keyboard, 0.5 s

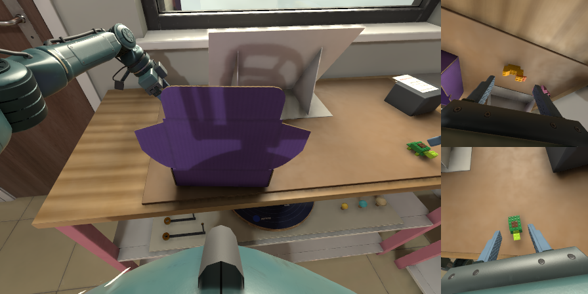R 574 347 368, -15 88 44, 95 0 32, 56. L -158 352 558, 46 88 10, -22 1 97, 80. Base. Head 0 46. Camera 427, 0 72 70, 100 0 0

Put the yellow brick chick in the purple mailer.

L> d9 f38 w2 e1
